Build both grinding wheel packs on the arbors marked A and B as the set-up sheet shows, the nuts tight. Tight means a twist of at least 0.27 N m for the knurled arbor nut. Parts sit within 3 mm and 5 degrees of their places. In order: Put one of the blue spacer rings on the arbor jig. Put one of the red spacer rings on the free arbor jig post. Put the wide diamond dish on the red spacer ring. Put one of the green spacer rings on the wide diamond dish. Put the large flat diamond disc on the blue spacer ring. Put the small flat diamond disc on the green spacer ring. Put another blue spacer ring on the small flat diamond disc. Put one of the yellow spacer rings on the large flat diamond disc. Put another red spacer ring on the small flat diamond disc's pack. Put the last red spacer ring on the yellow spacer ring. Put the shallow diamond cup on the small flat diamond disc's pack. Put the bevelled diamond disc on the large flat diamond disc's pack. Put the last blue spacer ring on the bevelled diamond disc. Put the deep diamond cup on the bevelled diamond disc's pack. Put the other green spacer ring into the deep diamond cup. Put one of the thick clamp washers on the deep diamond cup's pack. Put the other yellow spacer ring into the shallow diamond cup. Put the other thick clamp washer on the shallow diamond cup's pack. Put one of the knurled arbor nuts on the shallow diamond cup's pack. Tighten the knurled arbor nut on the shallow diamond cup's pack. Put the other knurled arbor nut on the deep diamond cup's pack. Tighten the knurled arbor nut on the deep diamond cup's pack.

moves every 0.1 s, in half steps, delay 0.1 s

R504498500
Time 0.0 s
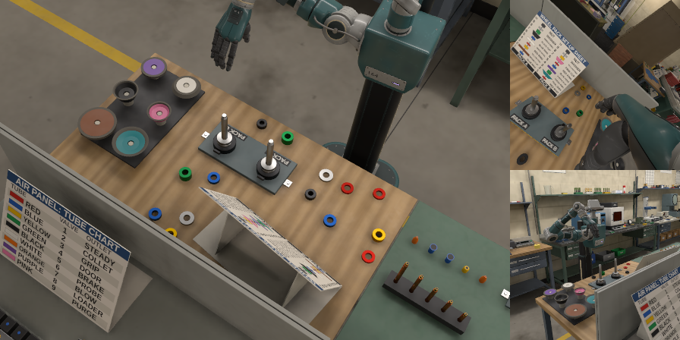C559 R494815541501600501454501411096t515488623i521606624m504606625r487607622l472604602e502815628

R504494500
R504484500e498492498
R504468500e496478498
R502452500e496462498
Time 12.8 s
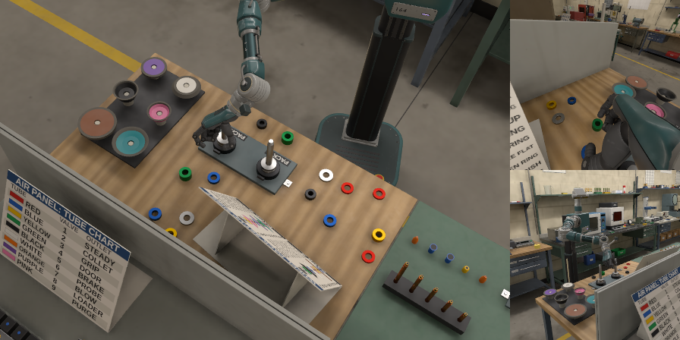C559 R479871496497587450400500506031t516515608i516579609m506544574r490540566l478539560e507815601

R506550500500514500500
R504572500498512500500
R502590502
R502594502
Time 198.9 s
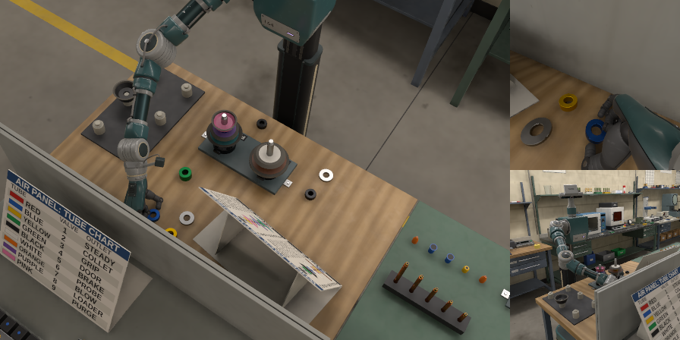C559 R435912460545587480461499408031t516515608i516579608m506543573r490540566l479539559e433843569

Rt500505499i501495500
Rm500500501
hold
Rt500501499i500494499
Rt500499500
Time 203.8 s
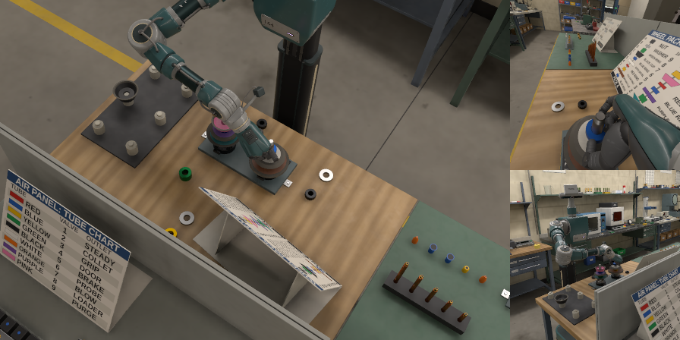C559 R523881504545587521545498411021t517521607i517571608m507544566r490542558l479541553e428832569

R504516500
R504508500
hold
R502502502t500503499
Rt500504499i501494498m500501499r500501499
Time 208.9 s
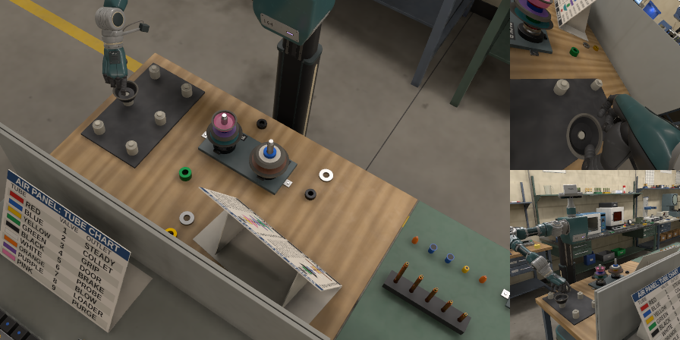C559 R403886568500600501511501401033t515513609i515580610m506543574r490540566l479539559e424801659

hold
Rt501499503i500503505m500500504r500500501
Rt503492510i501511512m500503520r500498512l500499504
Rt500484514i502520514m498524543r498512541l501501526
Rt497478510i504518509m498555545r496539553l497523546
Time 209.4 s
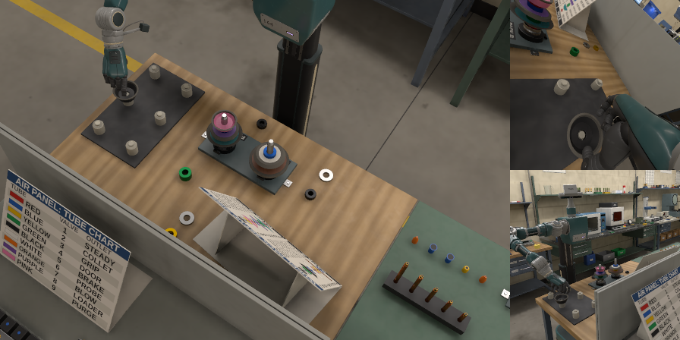C559 R403886568500600501511501401043t517508616i515589619m506544587r491538574l479538562e424801659

Rt499484504i505513502m499553529r496565540l491557540
Rt500491499m500537508r499548517l492558518
Rm500517499r501524501
Rm500508499r501512498l501515494
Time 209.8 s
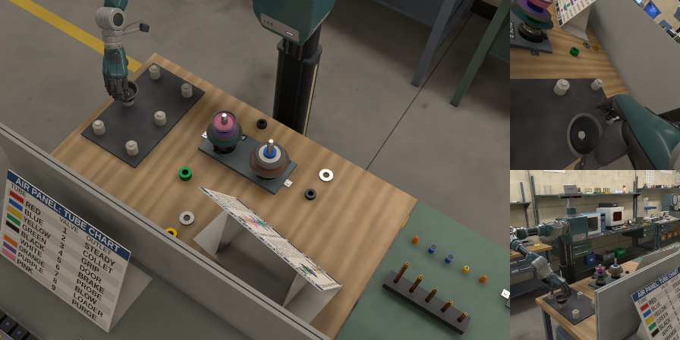C559 R403886568500600501511501401096t516489623i521606624m504600626r487597624l471592608e424801659

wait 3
Rl500501500
hold
hold
Rl499502499
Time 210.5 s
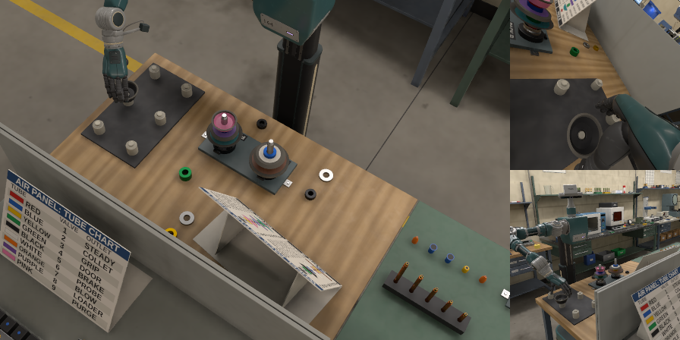C559 R403886568500600501511501401096t515488623i521606624m504606625r487607622l473602603e424801659

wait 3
R506514498498500502500i500499500m500499500r500499500
R508530498
R508534500
R504524500t500500501
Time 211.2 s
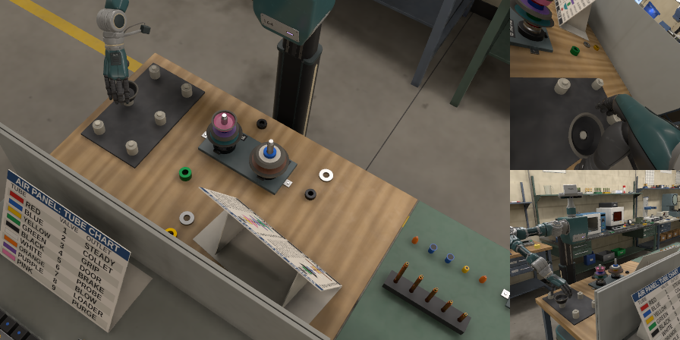C559 R404889568500600500511500401096t516488623i521605624m504605625r487606622l472604602e423802659

R502512500
hold
hold
hold
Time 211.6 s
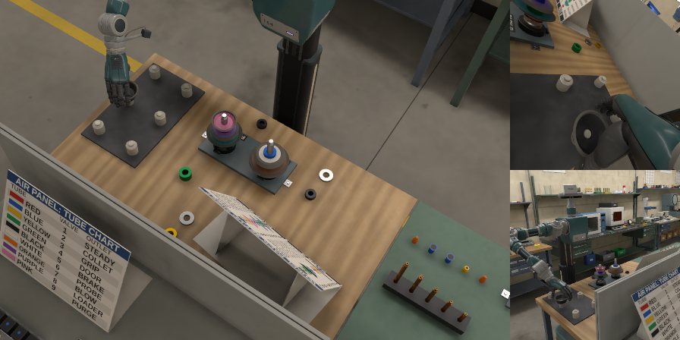C559 R404893568500600500511500401096t516488623i521605624m504605625r487606622l472604602e423803658

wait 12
Rt499507501i500495501m500497500r500499500l500499501
Rt499509501i500491501m500494500r500496500l501497502
Rt500508501
Rt500506500i500494500m500494500r500496500l500496502
Rt500505500i500494500m500494500r500496500l500496502
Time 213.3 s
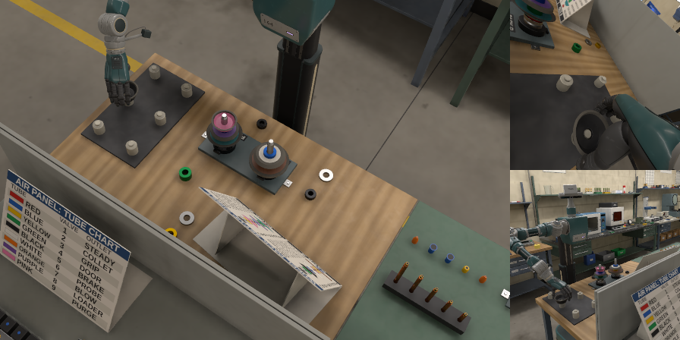C559 R404893568500600500511500401086t515497624i521596625m504600625r488602622l472601604e423803658

Rt500500501i500494500m500494500r500496500
Rt500499500i500499500m500495500r500496500l500499500
Rt500499500m500495500r500496500l500499501
Rt500499499m500495500r500496500
Rt500499500m500495500r500496500l500496502
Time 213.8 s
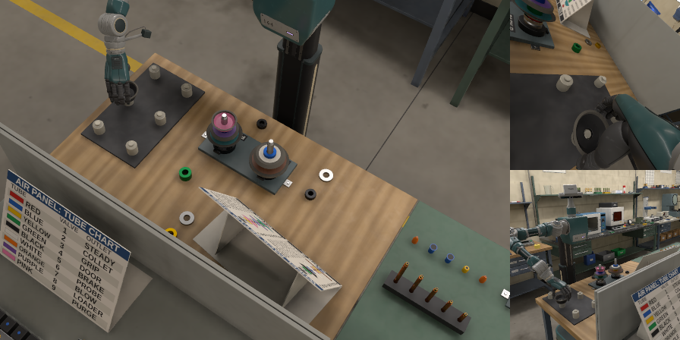C559 R404893568500600500511500401080t515497624i521593625m504592625r488596622l472598605e423803658

Rt500504500i500497500m500499500r500493500l501491503
Rt500510501i500494500r500492500
Rt500513502i500494501m500499500
Ri500495501m500497500l500498501
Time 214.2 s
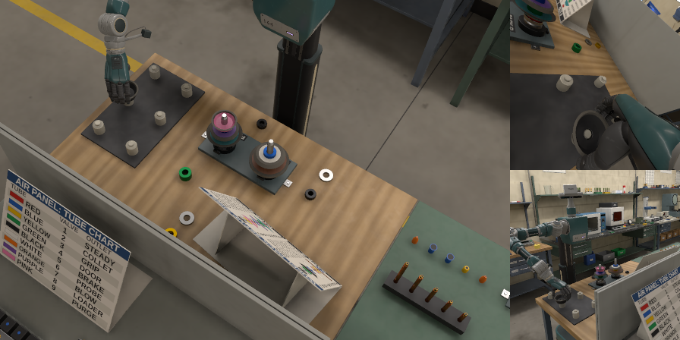C559 R404893568500600500511500401078t515498624i521591625m504591625r488589622l473590608e423803658

Rt500511501i500493501m500494500r500498500l500497501
Ri500492500r500498500
Rl500498500
hold
Rt500517501i500492501
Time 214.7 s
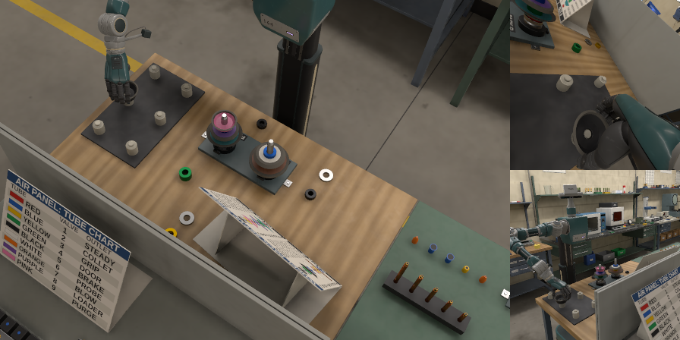C559 R404893568500600500511500401076t515499624i521590625m504590625r488585622l473586610e423803658

Rt500520500i500490500m500494499r500498500
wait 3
R504494500
R504490500
R504484500
R506472498
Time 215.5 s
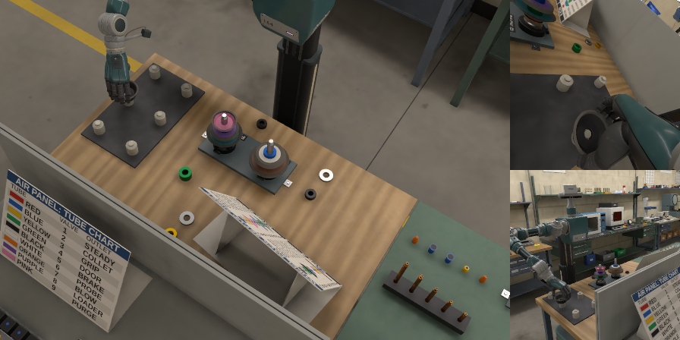C559 R404892568500600500511500401075t515500624i521590625m504590625r487585622l473586609e423802658

R508454498500498500500
R522438489500492500500
R551434474500484500500
R579440458500474500500
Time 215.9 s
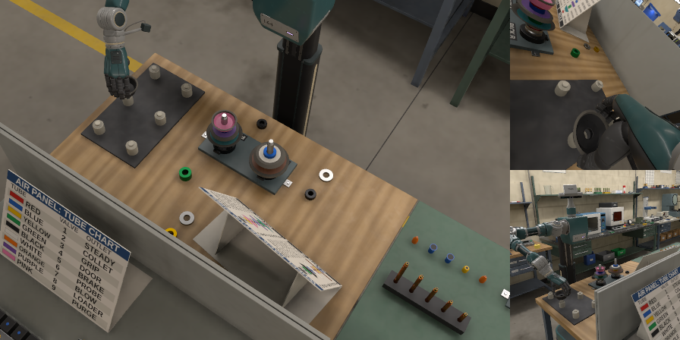C559 R405885567500600500513500401075t515500624i521590625m504590625r487585622l473586609e424800660

R598450449500468500500
R604458445500466500500
R606464445500466500500
R606464445500464500500
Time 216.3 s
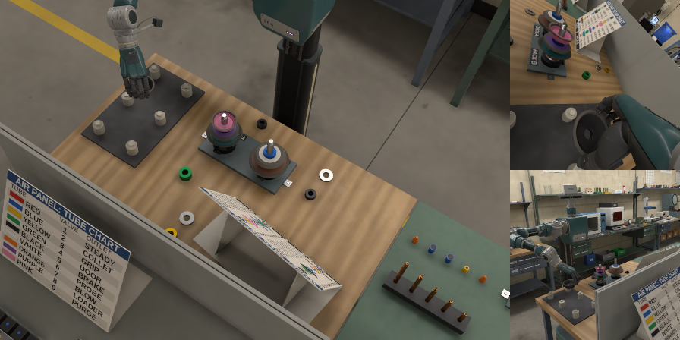C559 R422874558500600500533500406075t515500624i521590625m504590625r487585622l473586609e422802657

R606462445500464500500
R606462445500464500500
R606462445500466500500e468522423
R606462445500466500500i499489501m501493500
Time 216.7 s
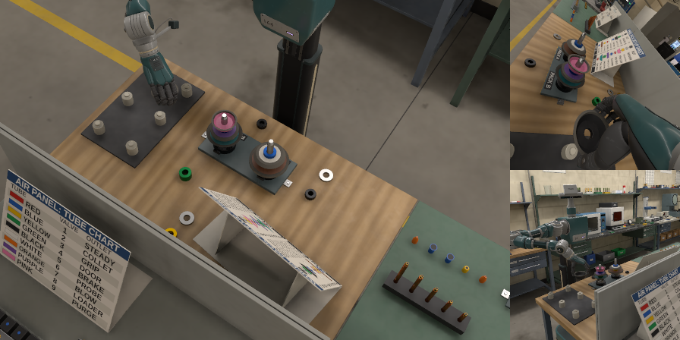C559 R443867547500600500555500417075t515500624i521590625m504590625r487585622l473586609e416808645

R606462445500466500500
R608462445500464498500
R606462445500464498500
R606462445500466500500
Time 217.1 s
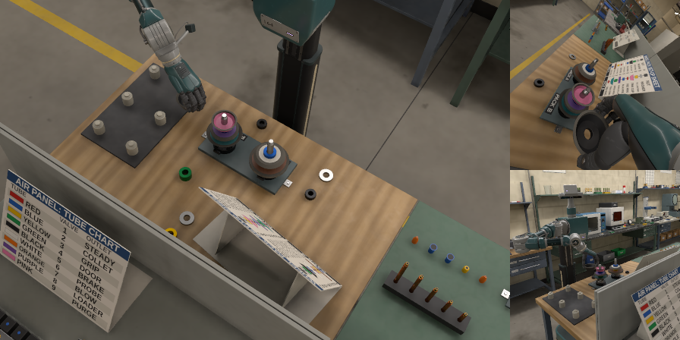C559 R463860536500600500574500432075t515500624i521590626m504590625r487585622l473586609e411812624

R606462445498466500500
R606462445498466500500e516500366
R606464447500464500500e526490365
R606464447500464500500
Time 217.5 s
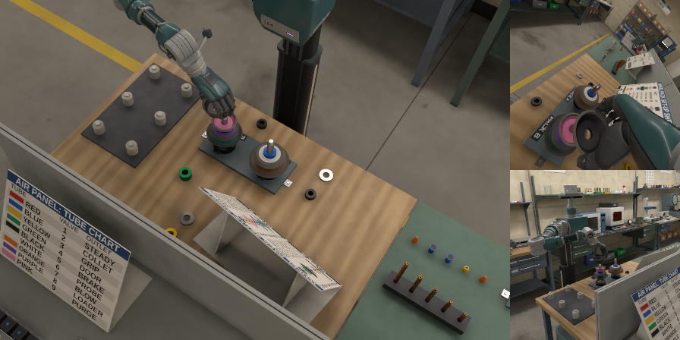C559 R483853525500600499588500452075t515500624i521590626m504590625r487585622l473586609e411814598

R606464447500466500500
R606464445498466498500
R608468445498464498500
R598492451500468500500
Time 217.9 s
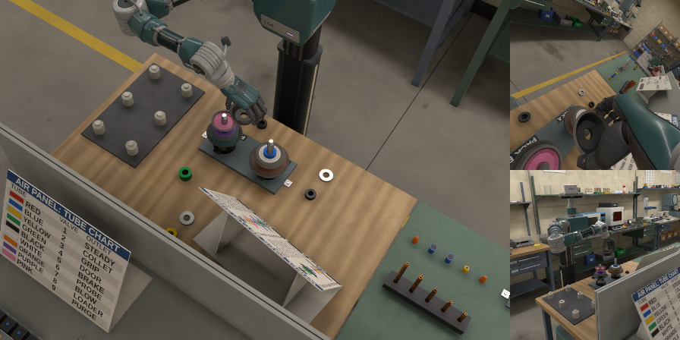C559 R504846514500600500597500475075t515500624i521590626m504590625r487585622l473586609e421812571

R577534462500474500500e558512428
R549562478500484500500e539528461
R522562491
R508544498498498500500
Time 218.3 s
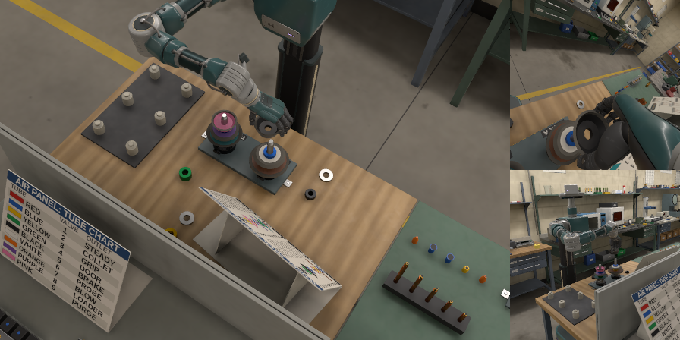C559 R520851506501600500600500493075t515500624i521590626m504590625r487585622l473586609e433814555

hold
hold
R502498500
hold
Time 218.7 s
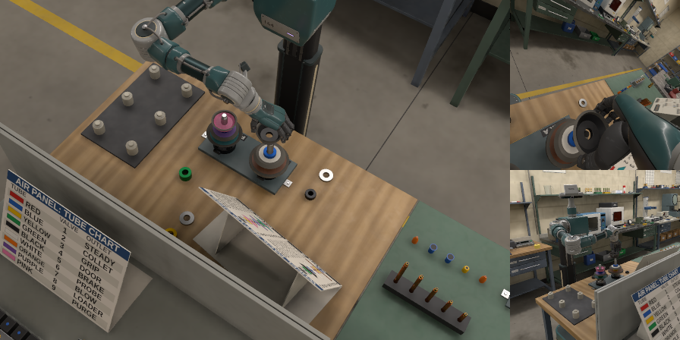C559 R520856505501600499600499494075t515500624i521590626m504590625r487585622l473586609e433817555

R504500500
R508508494
R514516488502500500500
R514522488
R510522494
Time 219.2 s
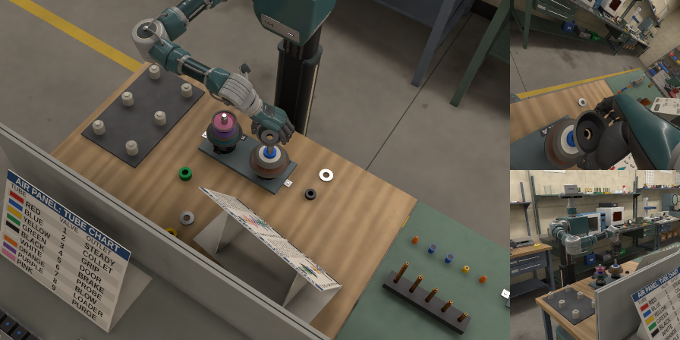C559 R521858504501600500600499494075t515500624i521590626m504590625r487585622l473586609e435818554

R504520500
R502518502
R502518502
R502520500
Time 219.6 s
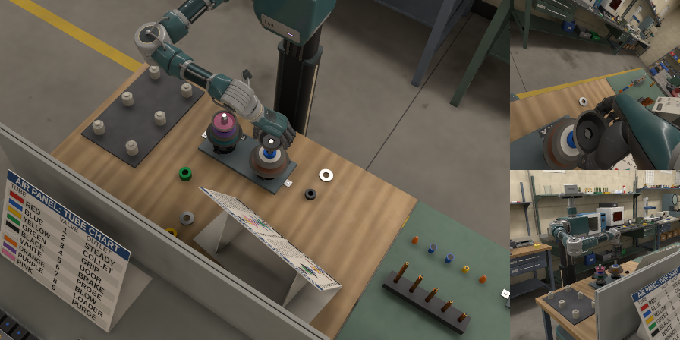C559 R522862503501600500600499494075t515500624i521590626m504590625r487585622l473586609e436821554

R502528500t501518501i498489500r501498500
R502538500
R502540500
R502534500
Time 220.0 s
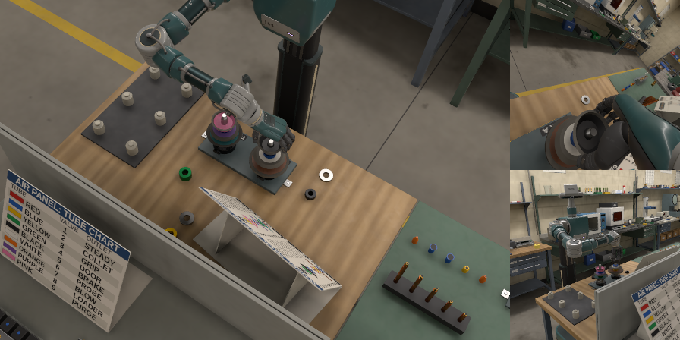C559 R522868503501600500600499494075t516499624i520590625m504589625r488585622l473586609e436824554

R502524500
R504516500
R504508500
Rt498519500m500494499
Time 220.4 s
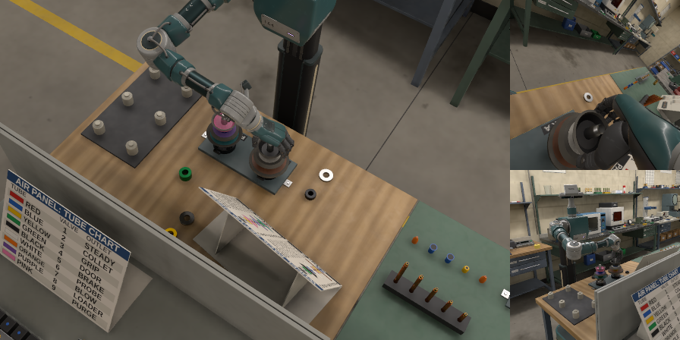C559 R522873503501600500600499494075t517499624i520590625m504589625r488584622l473586609e436827555

R502504500
hold
hold
R502498500
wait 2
R504500500
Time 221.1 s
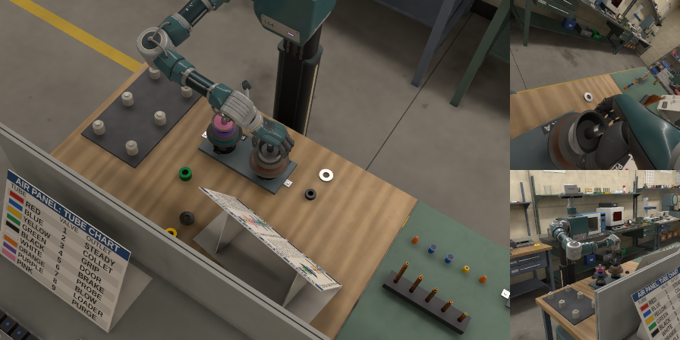C559 R522873503501600500600499494075t516500624i520590625m504589625r488584622l473586609e436827555

R502498500
Rt497519501i500490500
hold
hold
R504500500t498514501i500493500m500496500
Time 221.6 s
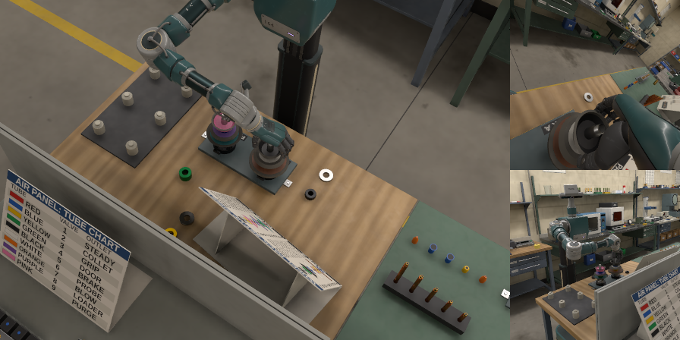C559 R522873504501600500600499494075t515499624i520589625m504589625r488585622l473586609e436827555

Rt500505500i500498500m500498500r500499500
Rt501500500i500501500m500501500r500501500
Rt500499500l500502500
Rt500499500i500502500m500502500r500503500l501500500
R502500502t499498500i499502500m500503500r500503500l501501500
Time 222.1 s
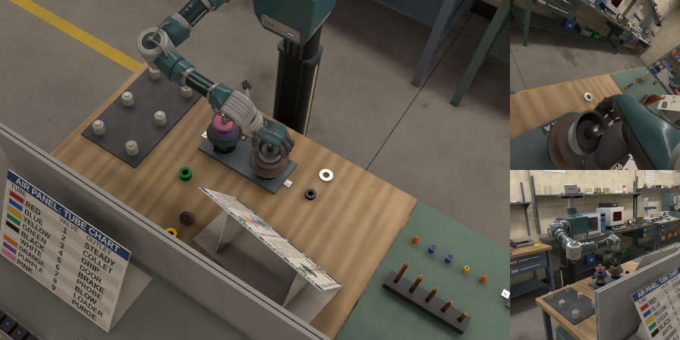C559 R522873503501600500600499494079t516497624i521591625m504591625r488585622l473587609e436827555

Rt499495500i499507500m500507500r500508500l500504499
Rt499491499i500512500m500512500r500517500l499513495
Rt500493499m500511500l499512495
Rt500497499r500510499l499511495
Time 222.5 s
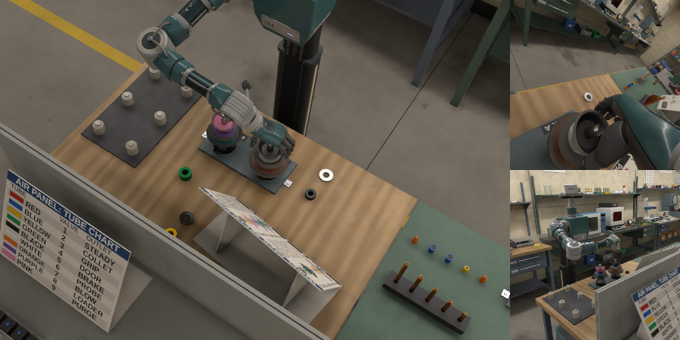C559 R522873503501600500600499494096t515489623i520602625m504600625r488599623l473595607e436827555

hold
Rt500501500
Rl500501499
hold
hold
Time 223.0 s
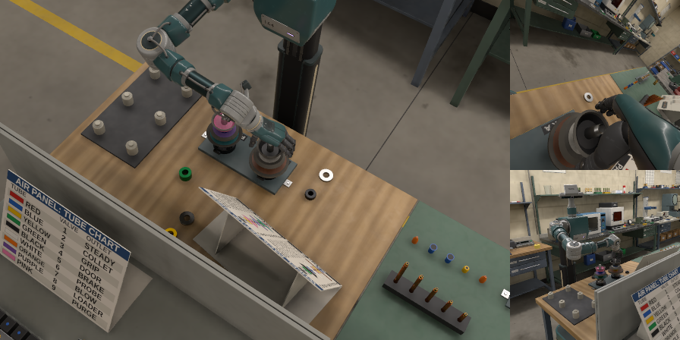C559 R522873504501600500600499494096t515489623i521604625m504605625r488605622l472603603e436827555

Rl501499501
hold
hold
Rl500501500
hold
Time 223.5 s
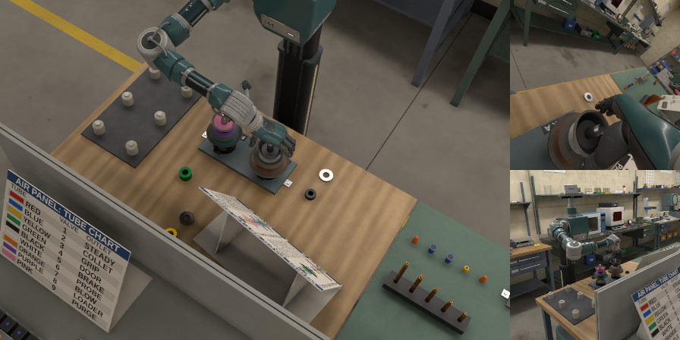C559 R522873504501600500600499494096t515489623i521604625m504605625r488605622l473602603e436827555

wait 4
R504496500
R504478500
R504454500
R498424500502502500500
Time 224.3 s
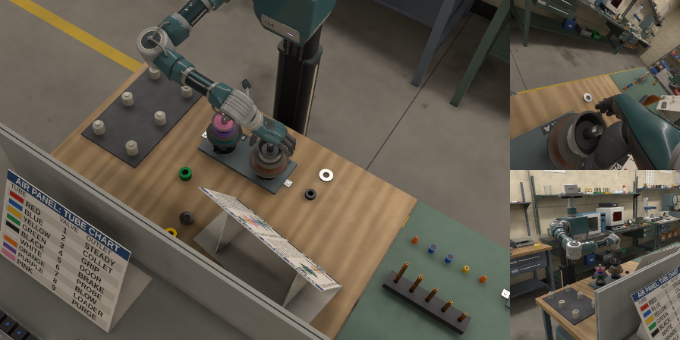C559 R522871503501600500600499494096t515489623i521604625m504605625r488605622l473602604e436827555

R486408498504506500500
R454434495510514500500
R422478490518524499500e465482533
R402524487522530497500
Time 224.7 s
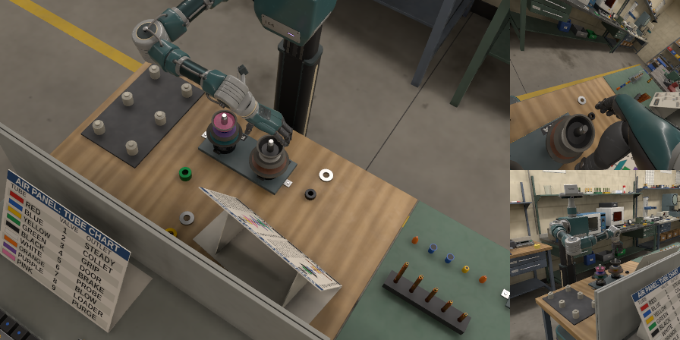C559 R516857503501600505599500488096t515489623i521604625m504605625r488605622l473602603e434819555

R398548487522530497500
R402564489520528495500
R404564487520528495500
R404564487520528495500
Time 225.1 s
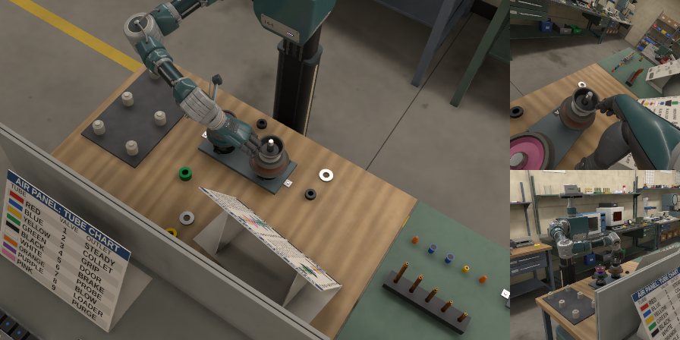C559 R496866500507598519595499468096t515489623i521604625m504605625r488605622l473602603e427822564

R402564487520530493500
R400564489518530493500e491524528
R402564489516530491500e495522518
R402562489516528491500e502520510
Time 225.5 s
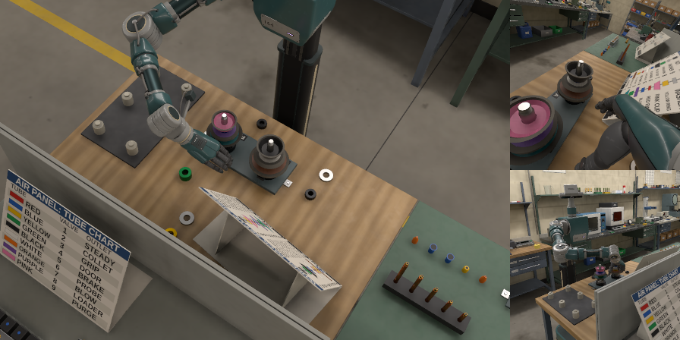C559 R476879498517594529586500449096t515489623i521604625m504605625r488605622l473602603e425828571

R404566489516528489500e508524502
R414568489514524490500
R432572492512520492500
R462562495506512496500
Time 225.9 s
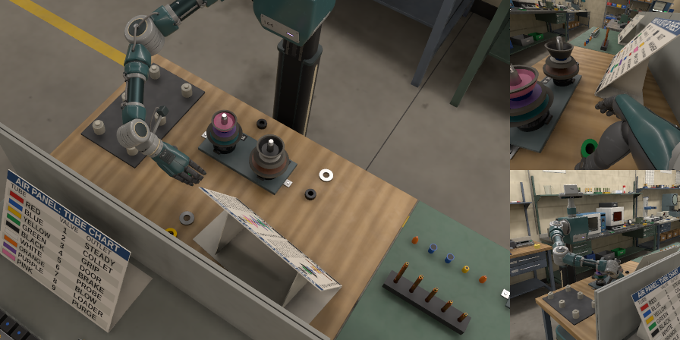C559 R458893496531588535575500434096t515489623i521604625m504605625r488605622l473602603e426833573

R486548500502506498500
R500526502
hold
hold
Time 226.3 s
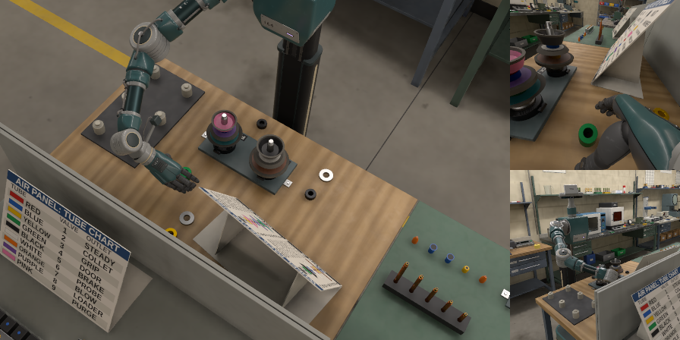C559 R454901496534587536573500431096t515489623i521604625m504605625r488605622l473602603e429837570

hold
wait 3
Ri499501500m500488500r499496501
Rt500499500i497501499m500462490r499473499l501486505
Ri495501499m501445467r501442477l504455501
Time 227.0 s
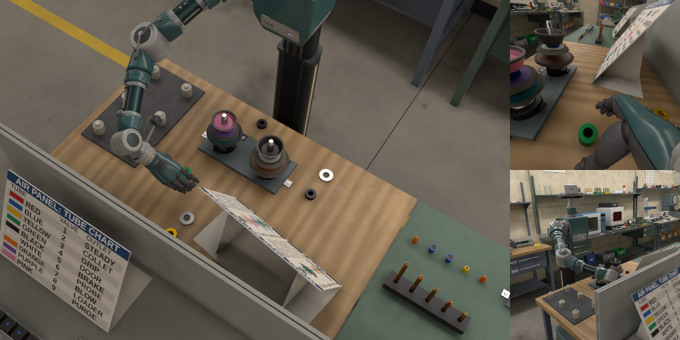C559 R454901496533587535573500431096t515489623i520605624m504597625r487602622l473602604e429837570

Rt500499500m502455452r503443451l507439476
Rm502478461r502467449l505455452
Rl502484458
hold
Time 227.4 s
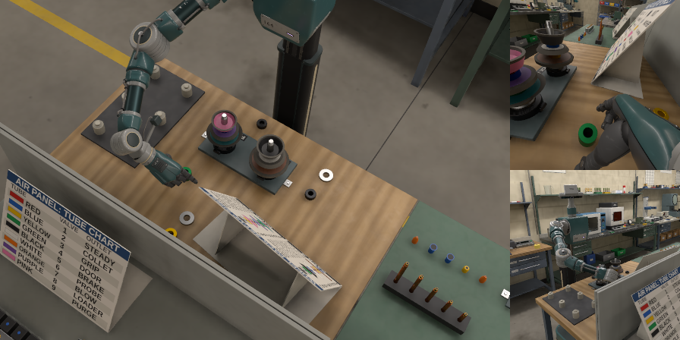C559 R454901496533587535573500431070t515488623i516602625m506544577r490540572l479537572e429837570

Rr500500497l501500496
R506504502t500504501i499495500r500500498l501500497
R516516508t500510501i499490500l500500497
R522528515500500502500t500512501i500490500
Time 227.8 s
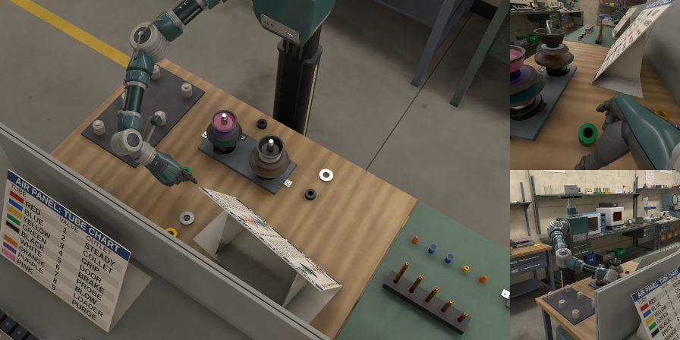C559 R454902496534587535573500431066t515490624i515598626m506544575r490540567l479539561e429837571

R518532513t500512499i500493498l500500499
R510528506t500511494i500492490
R504522502t500512487i501489483
R504516500t501511490i500494494
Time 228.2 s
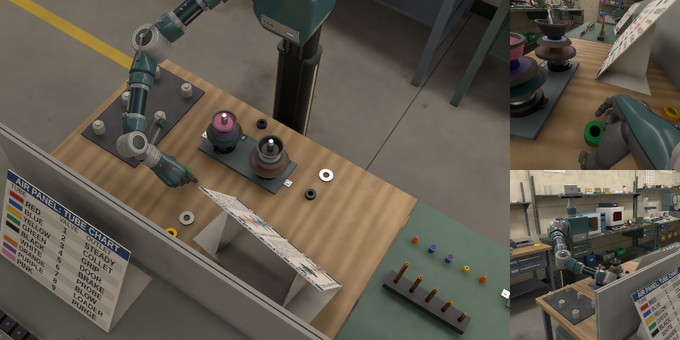C559 R457908498533588536573501431042t515507621i515584620m506544575r490540566l478539560e430840572

Rt500506498i500496500m500500498r500500498l501500499
Rt500501495i500499496m499500500r501500500l501500500
R502502502t499502496i500498497m500500501
Rt500506495i501496498m500500498r500500498l500501498
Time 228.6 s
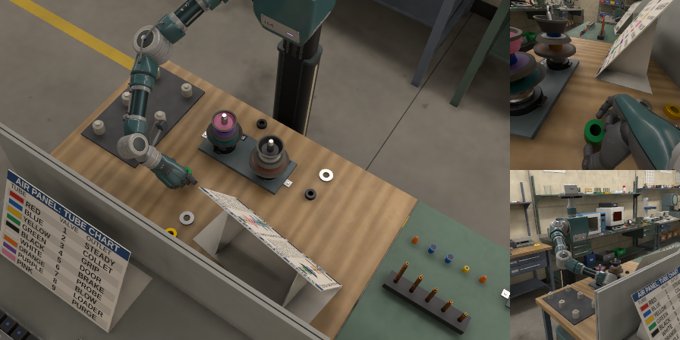C559 R457909498533588535573501431031t516515612i515578612m506543573r490540565l479539559e431841571

Rt500508497i501494500m500500497l500500497
Rt501505498i501495499m500500497r500500497l501500497
Rt500503499m500500497r500500497l501500498
Rt500502499i500499499m500500497r500500497l501501498
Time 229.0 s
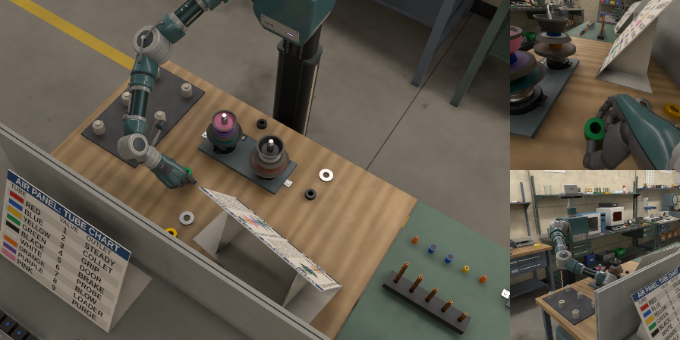C559 R457909498533588535573501431023t516521608i516573611m506544570r490540563l479539557e431841571

R504496502m500500497r500500497l500500498
R510482502500498500500t501503497i501497495m500500497r500500497l500500498
R522462503500496500500t501504497i501496494m500500497l500500498
R546444503500490500500t502509497i502491495m500500497r500501497l500501498e486476502
